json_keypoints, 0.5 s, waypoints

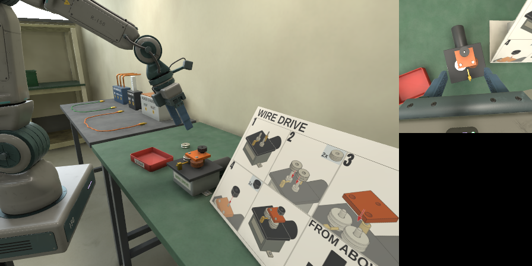R 493 27 1060, 37 2 -93, 28 -96 9, 74. Camera 419 -656 1256, 17 93 -32, 98 -19 -2
{"arm": {"points": [448.1, 23.9, 1171.4, 480.0, 71.9, 1056.1, 506.2, -18.0, 1064.2]}}

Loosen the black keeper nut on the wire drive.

{"arm": {"points": [539.3, 36.1, 1125.0, 539.4, 71.5, 1005.1, 552.5, 2.9, 1005.2]}}
